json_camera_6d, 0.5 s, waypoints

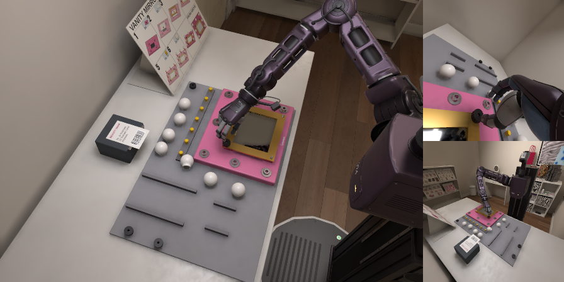R 51 -20 1040, -24 69 69, -72 35 -60, 33, tips 12 16 104, 20 62 105, 5 62 105, -9 34 54, -18 33 49. Base. Camera 943, 4 -57 -82
{"arm": {"position": [0.051, -0.020, 1.040], "rotation": [0.656, 0.634, -0.409, -0.716, 0.352, -0.603], "gripper": 0.033, "thumb": [0.012, 0.016, 0.104], "index": [0.020, 0.062, 0.105], "middle": [0.005, 0.062, 0.105], "ring": [-0.009, 0.034, 0.054], "little": [-0.018, 0.033, 0.049]}, "base": [0.000, 0.000, 0.000]}

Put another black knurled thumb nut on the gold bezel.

{"arm": {"position": [0.051, -0.021, 1.038], "rotation": [0.656, 0.633, -0.412, -0.717, 0.353, -0.601], "gripper": 0.033, "thumb": [0.012, 0.016, 0.104], "index": [0.020, 0.062, 0.105], "middle": [0.005, 0.063, 0.105], "ring": [-0.009, 0.034, 0.054], "little": [-0.018, 0.033, 0.050]}, "base": [0.000, 0.000, 0.008]}
